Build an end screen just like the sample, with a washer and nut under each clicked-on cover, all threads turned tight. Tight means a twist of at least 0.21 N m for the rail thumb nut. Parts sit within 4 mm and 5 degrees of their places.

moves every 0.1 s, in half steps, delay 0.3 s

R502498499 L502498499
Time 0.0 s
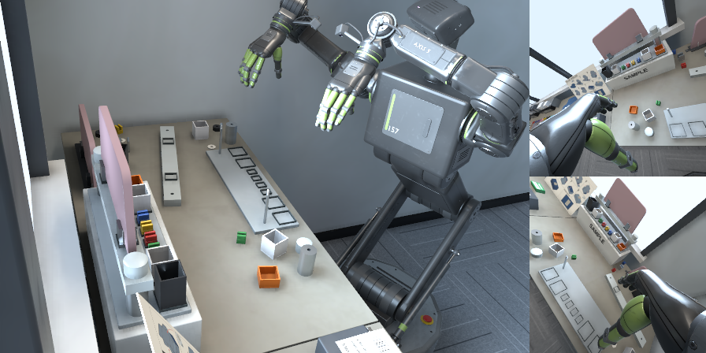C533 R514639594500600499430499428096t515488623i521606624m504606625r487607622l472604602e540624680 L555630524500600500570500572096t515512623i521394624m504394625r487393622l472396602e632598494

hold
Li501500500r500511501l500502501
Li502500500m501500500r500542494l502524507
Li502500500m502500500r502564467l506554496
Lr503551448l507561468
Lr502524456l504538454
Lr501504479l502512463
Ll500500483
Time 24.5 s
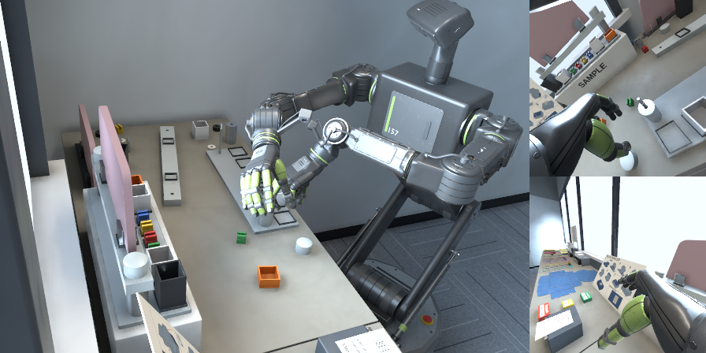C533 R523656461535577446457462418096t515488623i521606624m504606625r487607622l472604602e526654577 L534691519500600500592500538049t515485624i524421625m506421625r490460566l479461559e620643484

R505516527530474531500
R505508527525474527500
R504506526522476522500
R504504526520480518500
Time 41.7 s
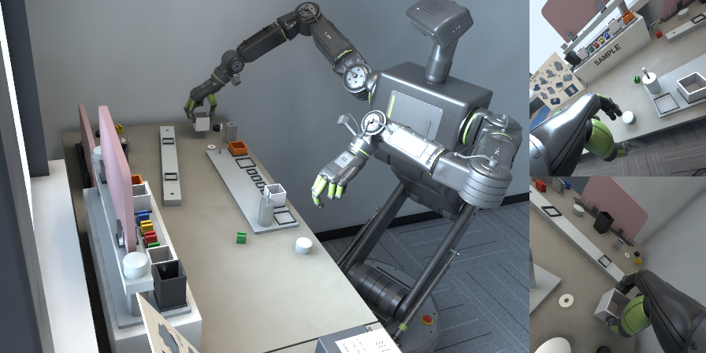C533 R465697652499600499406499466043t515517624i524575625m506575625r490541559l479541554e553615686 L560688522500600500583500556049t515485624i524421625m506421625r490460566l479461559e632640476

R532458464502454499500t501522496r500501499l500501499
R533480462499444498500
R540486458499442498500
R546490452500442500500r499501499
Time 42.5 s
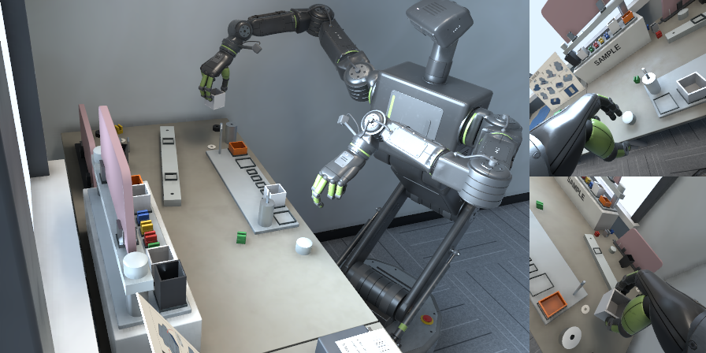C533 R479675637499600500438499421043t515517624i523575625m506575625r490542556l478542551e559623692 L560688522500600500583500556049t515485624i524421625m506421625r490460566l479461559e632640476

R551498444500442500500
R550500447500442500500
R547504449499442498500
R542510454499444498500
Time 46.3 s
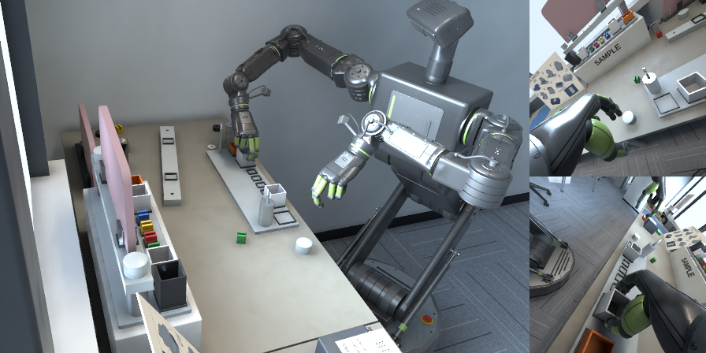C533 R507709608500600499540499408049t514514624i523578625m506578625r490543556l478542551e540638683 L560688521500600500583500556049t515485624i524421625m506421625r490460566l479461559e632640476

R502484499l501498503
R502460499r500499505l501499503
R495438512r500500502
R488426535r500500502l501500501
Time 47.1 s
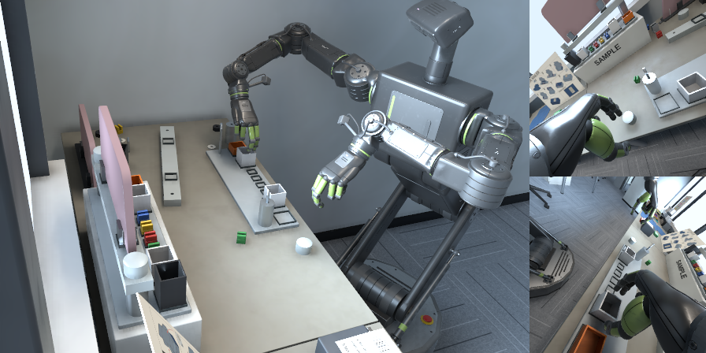C533 R505696613500600498540499408057t514511624i523583625m506583625r490541565l479538558e545634687 L560688521500600500583500556049t515485624i524421625m506421625r490460566l479461559e632640476

R464502600t500498500i500499500m500499500r500500501l501500501
R471510580503500501500
R477518560l500500501
R487528540
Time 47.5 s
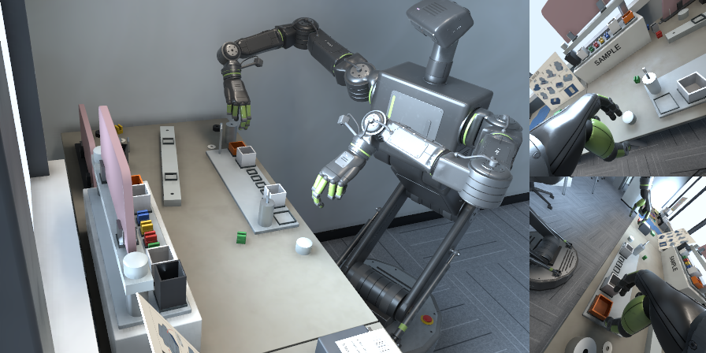C533 R496693636500600498539498408044t516519624i523578625m506579625r490540565l479539559e549632689 L560688522500600500583500556049t515485624i524421625m506421625r490460566l479461559e632640476

R493526523
R498514508
hold
R502498499
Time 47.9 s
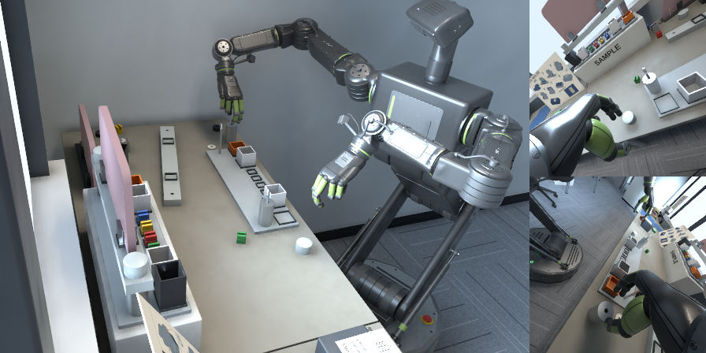C533 R492698648500600499539499408050t515515624i523579625m506579625r490540566l479539560e548633689 L560688522500600500583500556049t515485624i524421625m506421625r490460566l479461559e632640476

R502498499
hold
hold
R503512498
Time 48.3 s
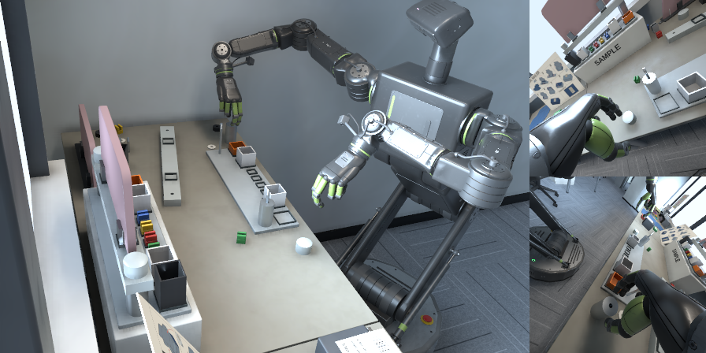C533 R491699648500600499539499408050t515515624i523579625m506579625r490540566l479539560e548633689 L560688521500600500583500556049t515485624i524421625m506421625r490460566l479461559e632640476

R505526497t500505500i500495500m500495500
R505534497
R503532498t500505500i500495500
R502520499t500504500i500495500m500496500
Rt500504500i500495500m500496500
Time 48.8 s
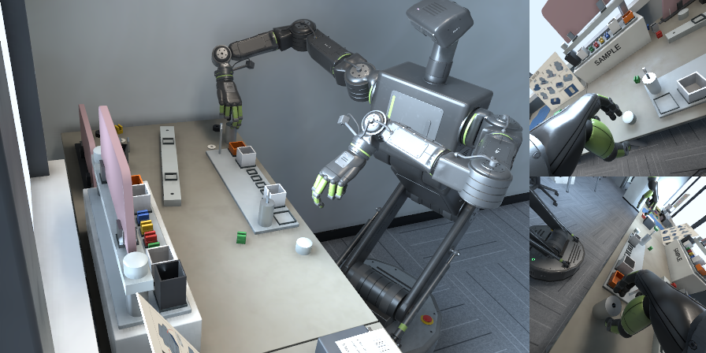C533 R492704648500600499539499408043t515518624i523576625m506576625r490540566l479539560e547634688 L560688522500600500583500556049t515485624i524421625m506421625r490460566l479461559e632640476

Rt500504500i500495500m500496500
R503498501t500504500i500495500m500495500
Rt500505499i500497499m500498499
R502500499t501516496i499493498m500494498r500500498l500500498
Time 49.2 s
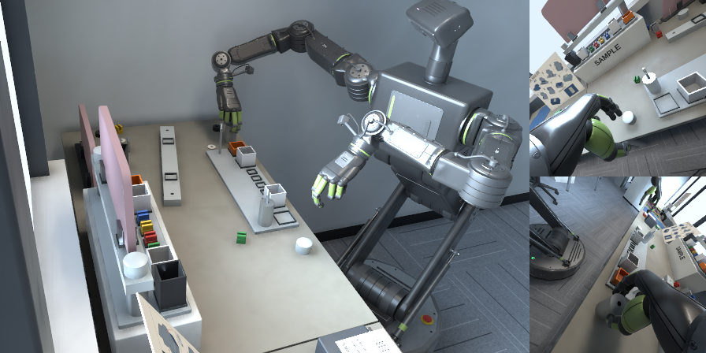C533 R492707648500600499539499408035t515522625i523571626m506572625r490540566l479539560e546634688 L560688522500600500583500556049t515485624i524421625m506421625r490460566l479461559e632640476

R502500499t502526492i499488497m500490496r500500497l501500497
Rt503528491i499486496m500488496
Rt503528491i498485496m500486495r500500497l501501497
Rr500500497
R502494499i498485496l500500498
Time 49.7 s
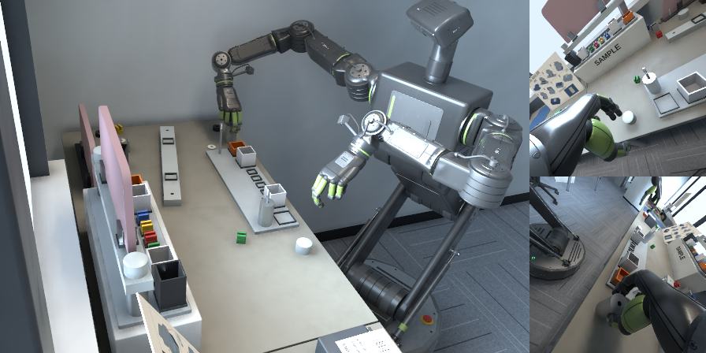C533 R492707648500600499539499408031t515524624i524570625m506571625r490540563l479539557e546634688 L560688522500600500583500556049t515485624i524421625m506421625r490460566l479461559e632640476

R502468499m499487496r500500497l500500498
R500438496
R496406481500496500500r500501497l500501498
R492386463500490500500
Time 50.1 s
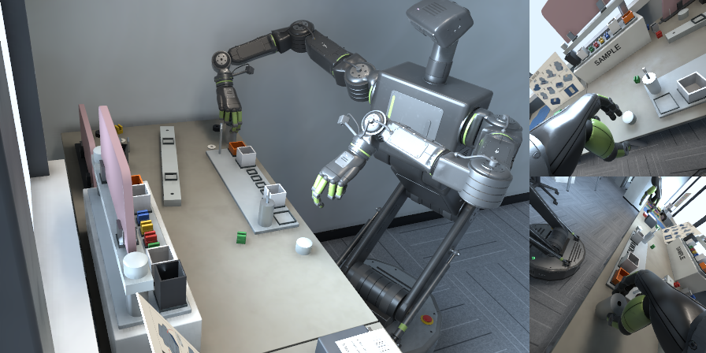C533 R492705648500600499539499408031t515524624i524570625m506570625r490540560l479540554e547634688 L560688522500600500583500556049t515485624i524421625m506421625r490460566l479461559e632640476

R482390434500482500500
R476406412500476500500r500501498l500501498
R473422404502474499500
R474434413500476500500
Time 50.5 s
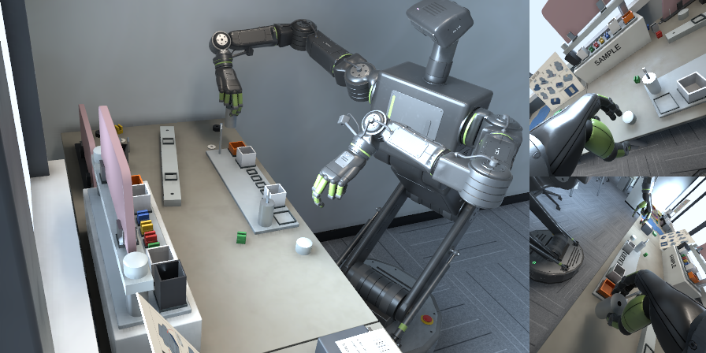C533 R490683640499600499546499411031t515524624i524570625m506570625r490541558l478541552e544634686 L561687522500600500583500556049t515485624i524421625m506421625r490460566l479461559e632640476

R484472437500482500500r500502499
R494510466500490500500
R499518487
R502508496
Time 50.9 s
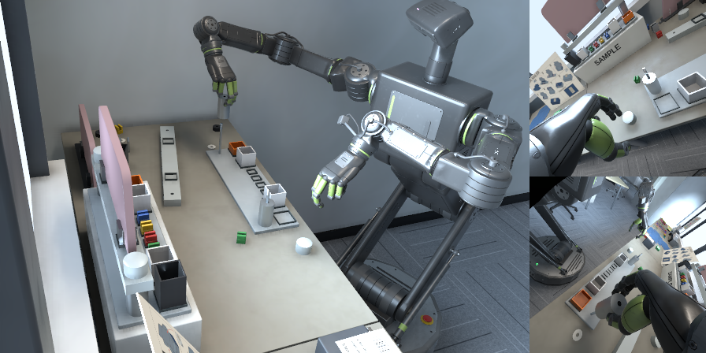C533 R484671623500600499560499420031t515524624i524570625m506570625r490542556l478542551e529646672 L560688521500600500583500556049t515485624i524421625m506421625r490460566l479461559e632640476

hold
hold
hold
hold
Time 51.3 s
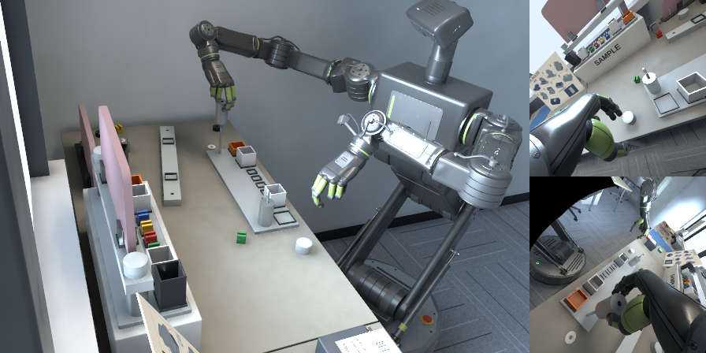C533 R484674621500600499561499421031t515524624i524570625m506570625r490543556l478542551e528647672 L560688521500600500583500556049t515485624i524421625m506421625r490460566l479461559e632640476

hold
hold
R504494500
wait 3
R504500500
R505502501498500501500
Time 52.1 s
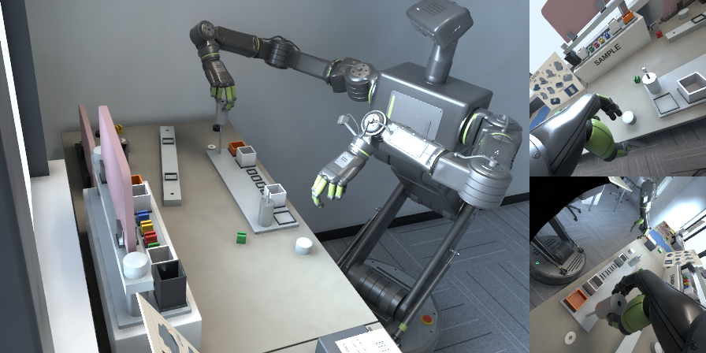C533 R484674621500600499561499421031t515524624i524570625m506570625r490543556l478542551e528646672 L560688521500600500583500556049t515485624i524421625m506421625r490460566l479461559e632640476

R505506501
R504510500
R503512501
R502510499
R502506499
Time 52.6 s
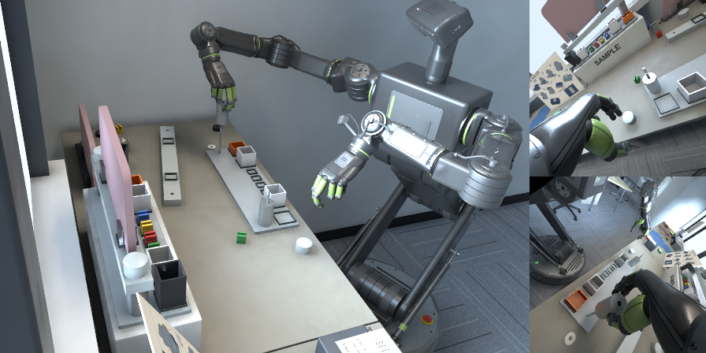C533 R484676621500600498561499421031t515524624i524570625m506570625r490543556l478542551e529646673 L560688521500600500583500556049t515485624i524421625m506421625r490460566l479461559e632640476

hold
hold
R504496500
hold
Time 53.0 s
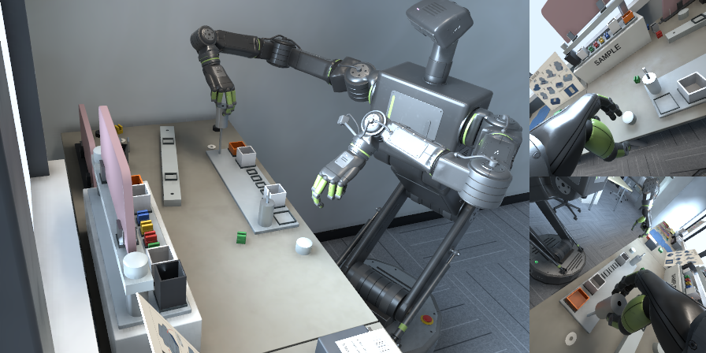C533 R484678621500600499561499421031t515524624i524570625m506570625r490543556l478542551e529646673 L560688521500600500583500556049t515485624i524421625m506421625r490460566l479461559e632640476

hold
R503522501
R503550501
R503566501
R503570501
R503570501
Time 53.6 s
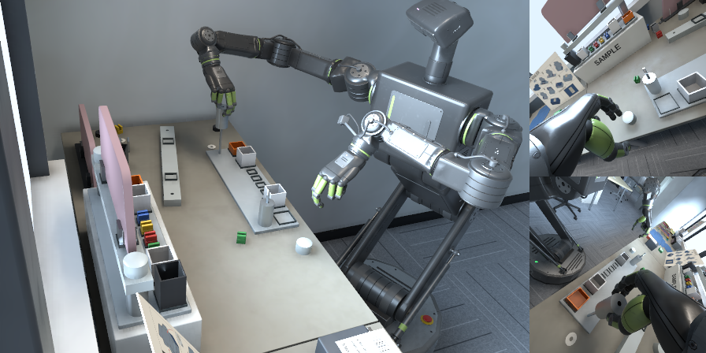C533 R484682621500600499561499421031t515524624i524570625m506570625r490543556l478542551e530645674 L560688521500600500583500556049t515485624i524421625m506421625r490460566l479461559e632640476

R503564501
R503546501
R503530501
R502516499
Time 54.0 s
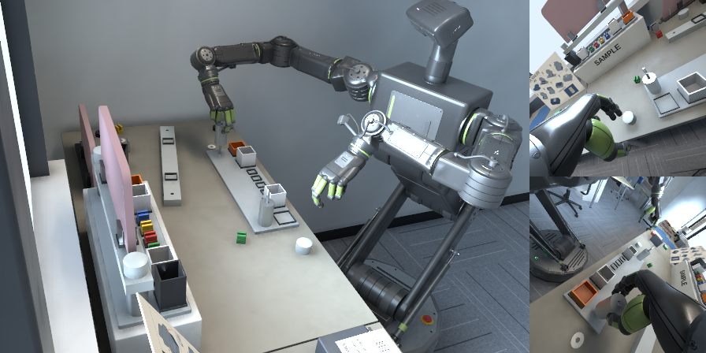C533 R484698621500600499561499421031t515524624i524570625m506570625r490543556l478542551e531646675 L560688521500600500583500556049t515485624i524421625m506421625r490460566l479461559e632640476

hold
R503498501
hold
hold
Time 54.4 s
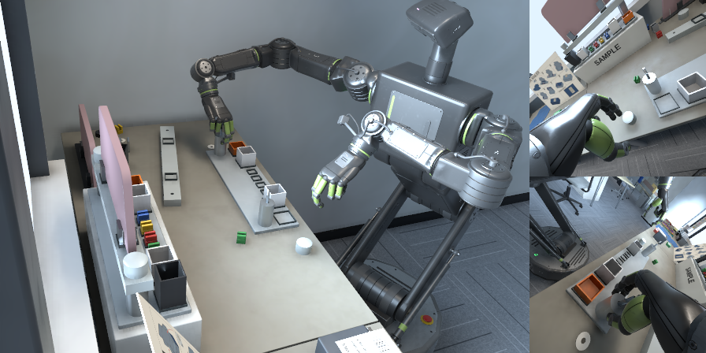C533 R484704621500600498561499421031t515524624i524570625m506570625r490543556l478542551e530647674 L560688521500600500583500556049t515485624i524421625m506421625r490460566l479461559e632640476

Rt502514497i498492498m500493498
Rt500501500i500499500m500499500
Rt500498500i500502500m500502500
Rt500496500i501504500m500504500
R502500499t500492500i500509500m500509500r500499502l500499501
Rt500492500m500508500r500496504l501497503
Rt500495500i499504500m501504500r500499505l501498505
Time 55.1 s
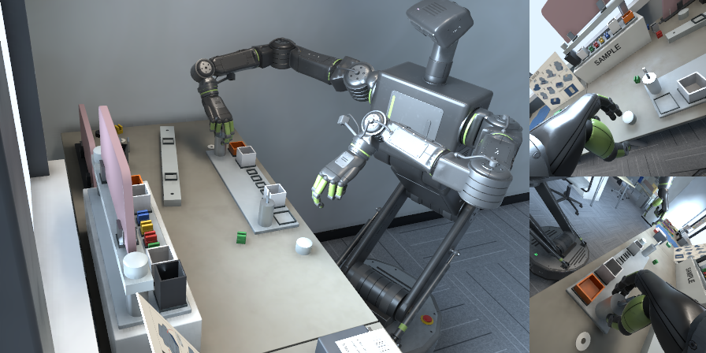C533 R484704621500600498561499421036t515521624i524572625m506573625r490543556l478542551e530647674 L560688521500600500583500556049t515485624i524421625m506421625r490460566l479461559e632640476

Rt500499500r500499503
R503480501r499501505l500500502 L512494488
R503450501l500501503 L529490471
R508418490501504502500t500495500i500505500m500505500 L552482446500502500500
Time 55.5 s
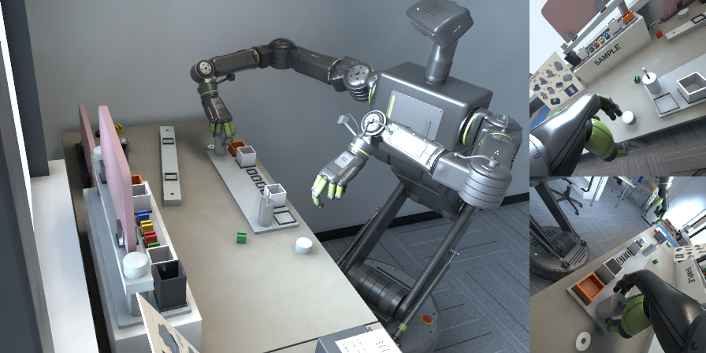C533 R484704621500600499561499421050t515514624i524579625m506579625r490541560l479539555e530647674 L560688521500600500583500556049t515485624i524421625m506421625r490460566l479461559e632640476

R516396472501510502500r500500502 L572476425e607490460
R531408442500524500500t500496500l500500501 L582470412500504500500e627486467
R548448409500540500500 L587470407500504500500
R558478386499550498500r500499501 L587474407500504500500
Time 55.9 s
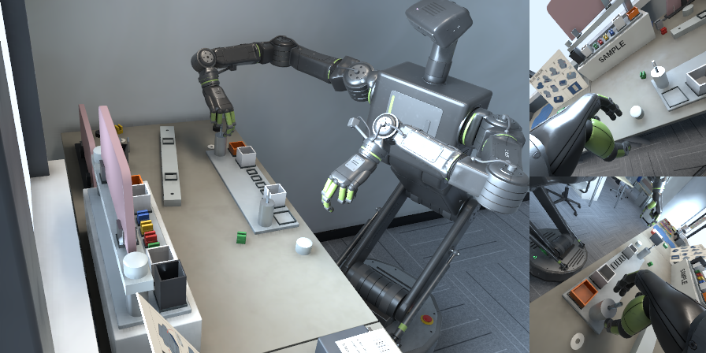C533 R485692619499600499559500420054t515512624i524581625m507581625r490541564l478540558e531645675 L568685513500600500584500555049t515485624i524421625m506421625r490460566l479461559e641640472

R560486378499554498500l501499501 L585478408500504500500
R561490375497554499500 L572496422500504500500
R563490374498554501500 L552518443
R561490375500552500500e457542447 L532524467
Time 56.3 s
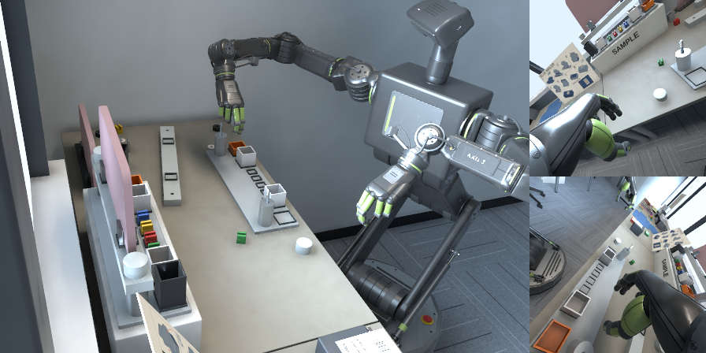C533 R497682596499600500528500404059t515510624i524584625m507584625r490540566l478540559e532643676 L588679491500600500585500552049t515485624i524421625m506421625r490460566l479461559e678640468

R561490375499552498500e446546421 L512514486
R561488375497554499500
R561488375498556501500
R559486376498556501500
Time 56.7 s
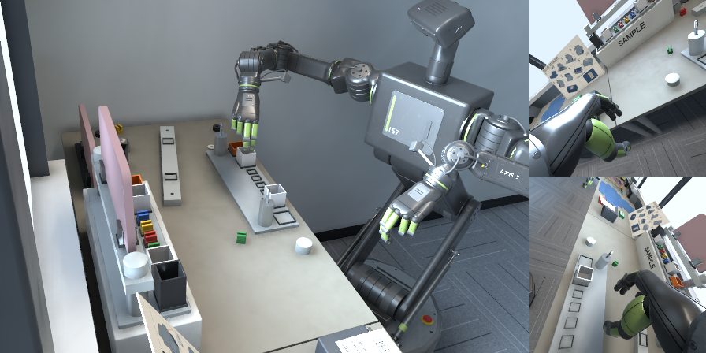C533 R510680570499600500490500401059t515510624i524584625m506584625r490540566l479539559e523651665 L596683482500600500586500551049t515485624i524421625m506421625r490460566l479461559e690643470

R559486376498554501500
R562486377498554501500
R561488380498554501500
R552504399498546501500
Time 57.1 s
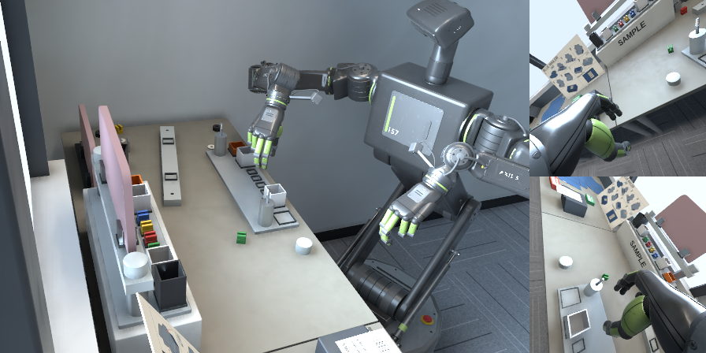C533 R522677543499600500451500413059t515510624i524584625m506584625r490540566l479539559e513659631 L596683482500600500586500551049t515485624i524421625m506421625r490460566l479461559e690643470

R536532435500530500500
R518540471499514498500
R505522492
hold
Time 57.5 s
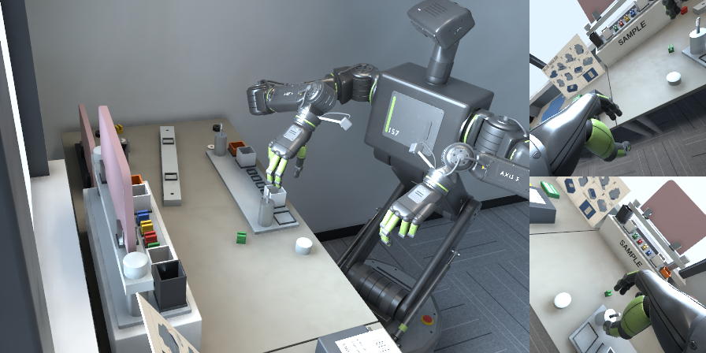C533 R533679521499600500426499433059t515510624i524584625m506584625r490540566l479539559e516660600 L596683482500600500586500551049t515485624i524421625m506421625r490460566l479461559e690643470

hold
hold
hold
hold
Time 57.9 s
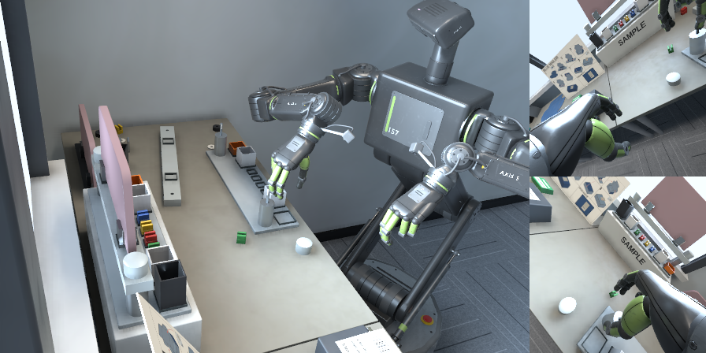C533 R534682520500600500425499434059t515510624i524584625m506584625r490540566l479539559e517662599 L596683482500600500586500551049t515485624i524421625m506421625r490460566l479461559e690643470

R499498505
hold
R498498504
Re498490501
hold
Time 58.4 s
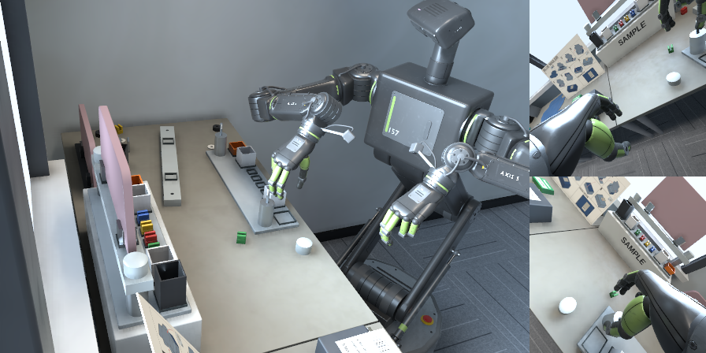C533 R533682520500600500425499434059t515510624i524584625m506584625r490540566l479539559e517662599 L596683482500600500586500551049t515485624i524421625m506421625r490460566l479461559e690643470

hold
R501490502e502492499 L501488502e500484500
R501472502e502476499 L501472502e500466500
R501456502e500458500 L499456503e500454500
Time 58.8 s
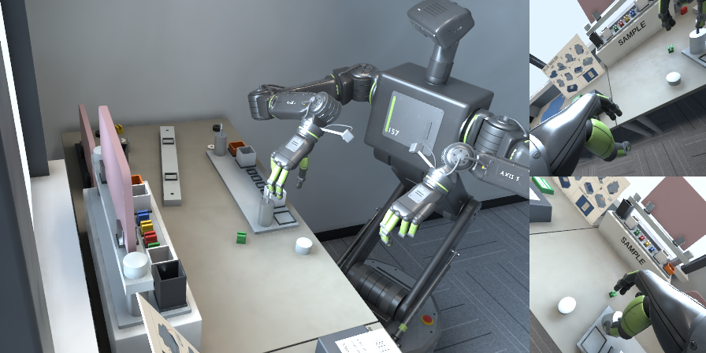C533 R533682520500600500425499434059t515510624i524584625m506584625r490540566l479539559e516661600 L596683482500600500586500551049t515485624i524421625m506421625r490460566l479461559e690643470

R500450504e499454498 L499450503e497454499
R499450503e501458497 L501448502e497458499
R501456502e501460497 L501454502e497460499
R501468502e501464502 L501468502e500464500
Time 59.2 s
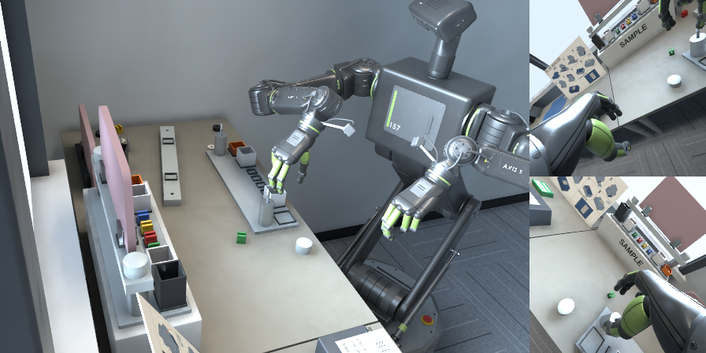C533 R533677520500600500425499434059t515510624i524584625m506584625r490540566l479539559e516656600 L596677482500600500586500551049t515485624i524421625m506421625r490460566l479461559e690637470

hold
hold
hold
hold
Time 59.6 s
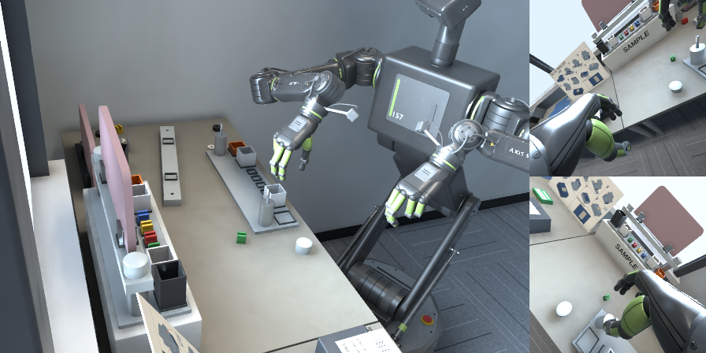C533 R533667520500600500425499434059t515510624i524584625m506584625r490540566l479539559e516646600 L596668482500600500586500551049t515485624i524421625m506421625r490460566l479461559e690627470

hold
B501500499
B505498493
L499498503 B511495481
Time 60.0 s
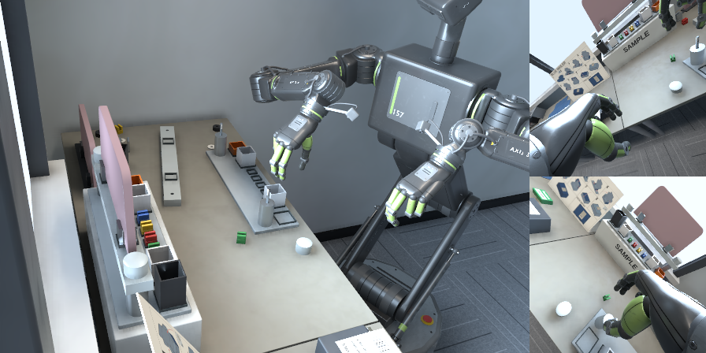C533 R533668520500600500425500434059t515510624i524584625m506584625r490540566l479539559e516647600 L596668482500600500586500551049t515485624i524421625m506421625r490460566l479461559e690628470

B519492468
L492500502499500498500 B527489456
L494500501 B534486446
B539483438
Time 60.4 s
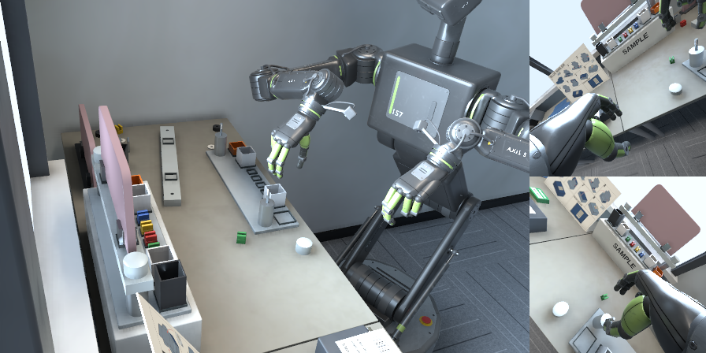C533 R528667523499600500422499437059t515510624i524584625m506584625r490540566l479539559e513647604 L589668482499600500588501548049t515485624i524421625m506421625r490460566l479461559e679628465

L498498501 B543481431
B545479426
B546478423
B547478423
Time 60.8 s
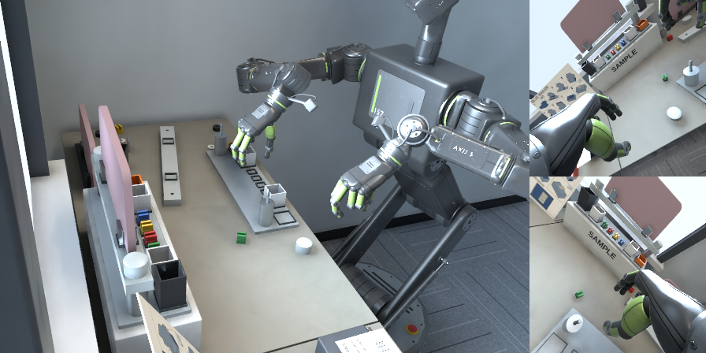C533 R502668536499600500413499451059t515510624i524584625m506584625r490540566l479539559e500647620 L556668486500600500594500533049t515485624i524421625m506421625r490460566l479461559e638628454

B546479425
B543480429
B539482435
B535485444
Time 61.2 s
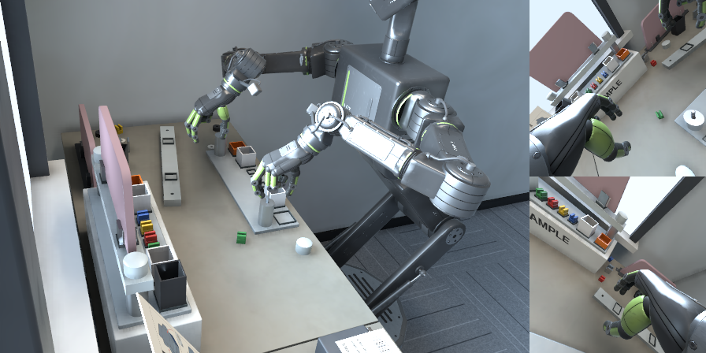C533 R475668558500600500405500470059t515510624i524584625m506584625r490540566l479539559e492647638 L517668498500600499599500513049t515485624i524421625m506421625r490460566l479461559e598628450

B529488454
B522491465
R504496500 B514494476
B506498489
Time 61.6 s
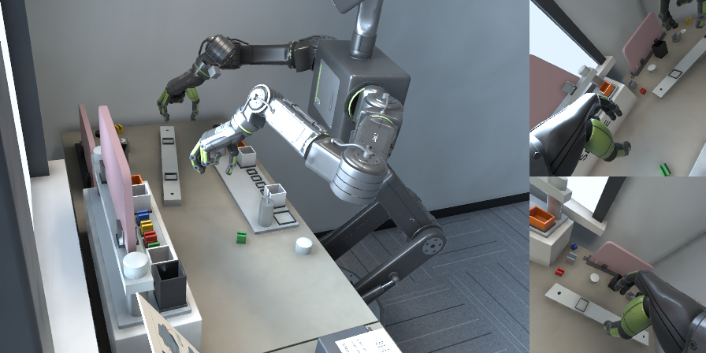C533 R452668587500600500400500490059t515510624i524584625m506584625r490540566l479539559e485647663 L480668520500600499600500491049t515485624i524421625m506421625r490460566l479461559e546628455

hold
hold
hold
hold
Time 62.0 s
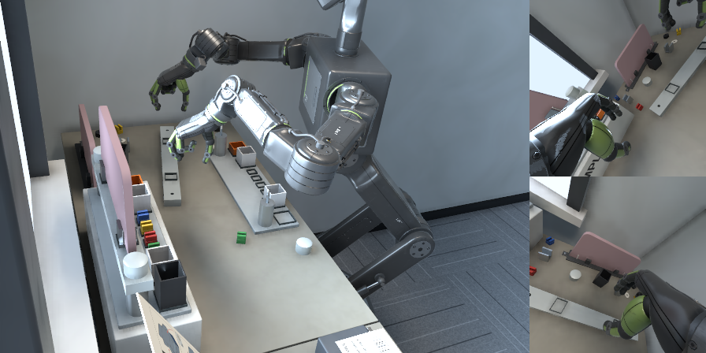C533 R447668596500600500400500497059t515510624i524584625m506584625r490540566l479539559e484647668 L471668527500600499599500486049t515485624i524421625m506421625r490460566l479461559e537628458

hold
hold
hold
hold
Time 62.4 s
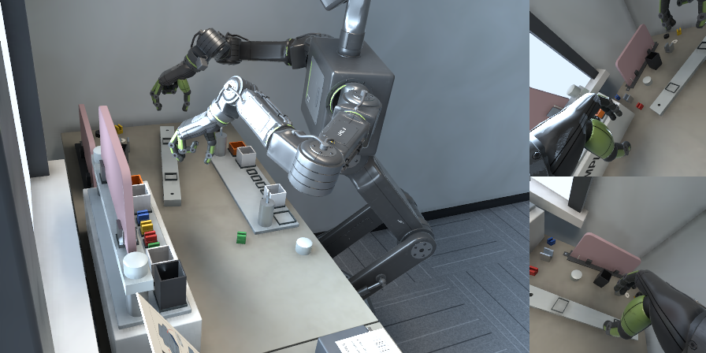C533 R447668595499600500400499496059t515510624i524584625m506584625r490540566l479539559e484647668 L472668526500600499599500486049t515485624i524421625m506421625r490460566l479461559e537628458

hold
hold
R498500501
R490502494499498498500
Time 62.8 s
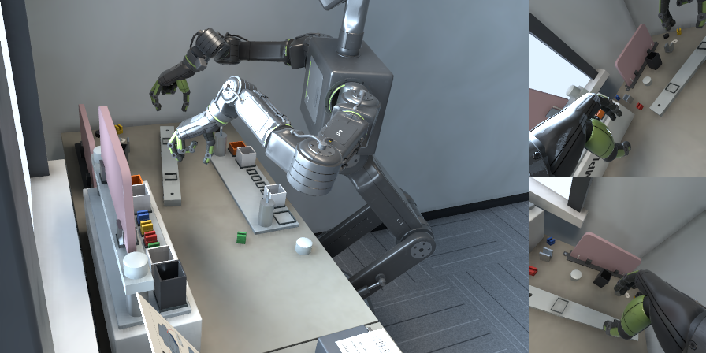C533 R448668595499600500400499496059t515510624i524584625m506584625r490540566l479539559e484647668 L472668526500600499599500486049t515485624i524421625m506421625r490460566l479461559e537628458

R477506488501498497500e494492490
R459510482500498496500e491484485
R446512479500496496500e489484478
R437514479500496496500e488486472
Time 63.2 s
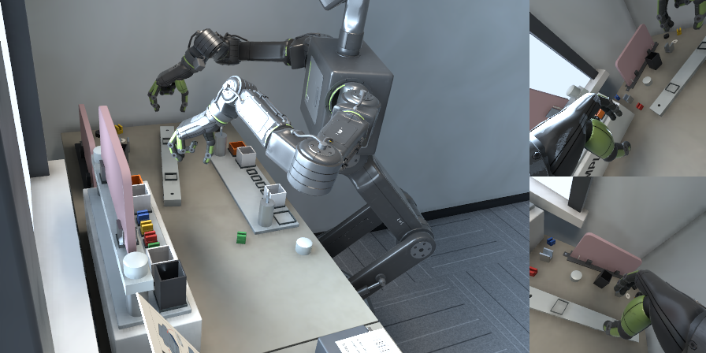C533 R445669594501600500400501496059t515510624i524584625m506584625r490540566l479539559e484646667 L472668526500600499599500486049t515485624i524421625m506421625r490460566l479461559e537628458

R429516482e488480472
R423514488498498501500e488476472
R421510493e489480469
R425506498499500503500e492482470
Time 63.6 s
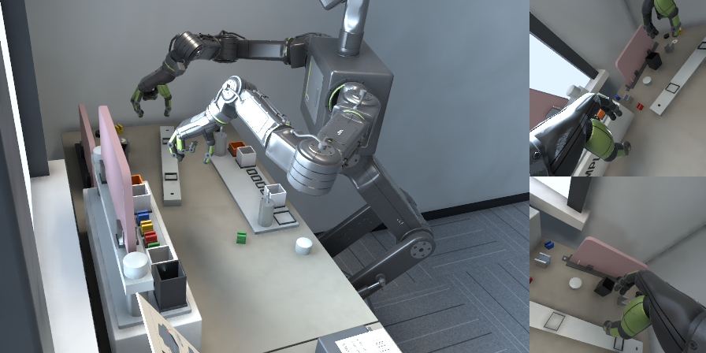C533 R433672590504600500400505493059t515510624i524584625m506584625r490540566l479539559e482643663 L472668526500600499599500486049t515485624i524421625m506421625r490460566l479461559e537628458

R432502503499500505500e492480475
R444500508500500507500e494480482
R458500508500500507500e496490486
R475494505e497490490
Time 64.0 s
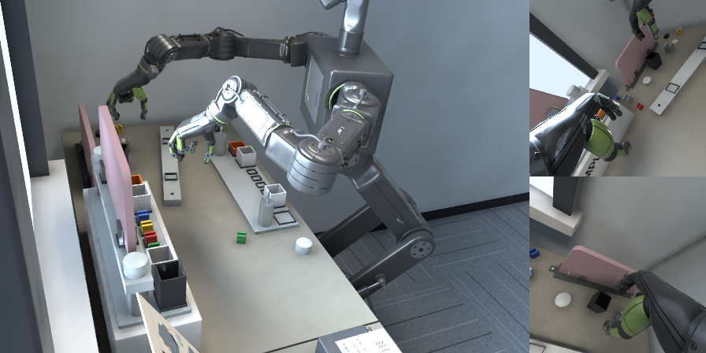C533 R415674588503600500400503493059t515510624i524584625m506584625r490540566l479539559e479637655 L472668526500600499599500486049t515485624i524421625m506421625r490460566l479461559e537627457

Re500500496
hold
hold
hold
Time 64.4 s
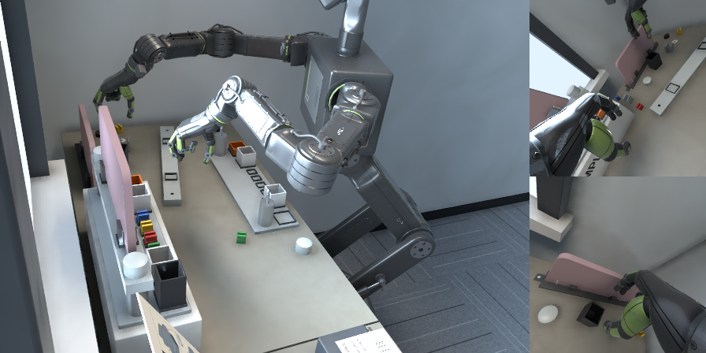C533 R408675589501600500400501493059t515510624i524584625m506584625r490540566l479539559e479636653 L472669526500600499599500486049t515485624i524421625m506421625r490460566l479461559e537628457

R502524503
R504552502501502502500
R504576502
R504582502
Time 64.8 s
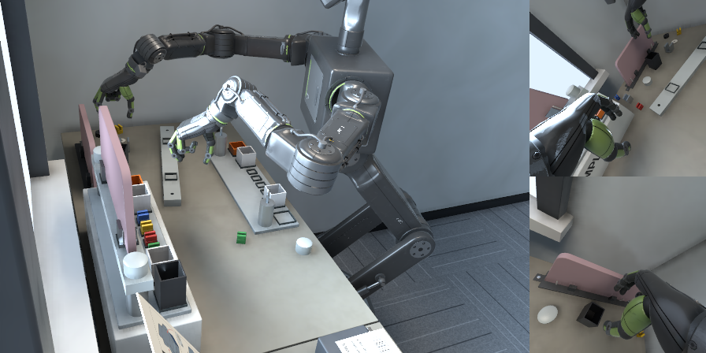C533 R408675589500600500400500493059t515510624i524584625m506584625r490540566l479539559e479636653 L472668526500600500599500486049t515485624i524421625m506421625r490460566l479461559e537627457

R504574502
R503556501
R503530501498500501500
R501510502
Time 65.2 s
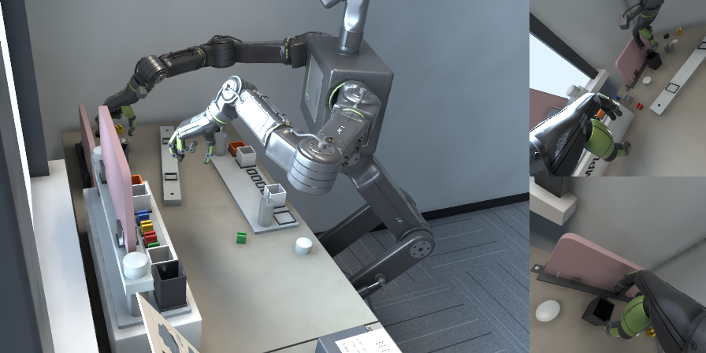C533 R409693589500600501400500493059t515510624i524584625m506584625r490540566l479539559e480646653 L472668526500600499599500486049t515485624i524421625m506421625r490460566l479461559e537627457

hold
hold
hold
R504514502e500500500
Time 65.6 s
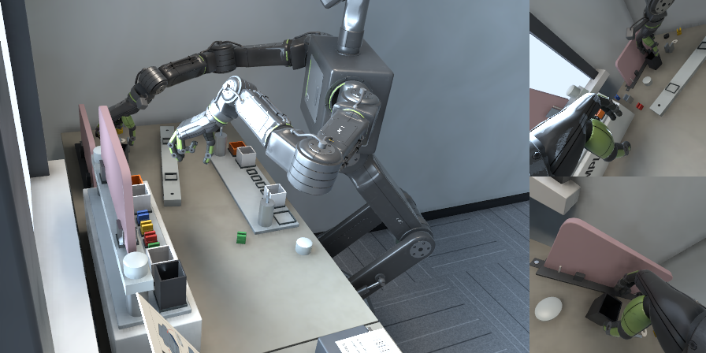C533 R409697589500600500400500494059t515510624i524584625m506584625r490540566l479539559e481648653 L472668526500600499599500486049t515485624i524421625m506421625r490460566l479461559e537627457

R502532503t500505500i500495500m500495500
R502540503
R501538502t500505500i500495500m500495500
R501524502t500504500i500495500m500495500
Rt500504500i500495500m500495500
